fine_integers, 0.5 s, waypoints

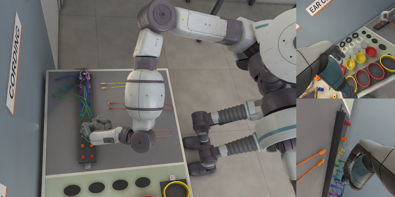R 806 28 60, 40 -83 -38, 90 43 0, 0, tips 24 47 133, 28 68 135, 9 55 81. L 435 518 252, 0 0 -100, -100 0 0, 119, tips 21 14 152, 30 -130 154, 6 -130 154. Base. Camera 805 437 1068, -22 -44 -87, -98 11 19
80616,2804,6036,10791,17178,-7257,0,2433,4736,13310,2785,6795,13541,881,5537,8057,43511,51792,25241,-22211,22216,-4,11900,2138,1357,15192,2989,-12962,15359,577,-13013,15448,0,0,0

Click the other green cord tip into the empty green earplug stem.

80792,2583,5236,10905,17059,-7033,34,2496,4951,13213,2839,6485,13355,883,5539,8081,43513,51782,25344,-22207,22216,-4,11900,2138,1357,15192,2989,-12962,15359,577,-13013,15448,-27,-40,-2
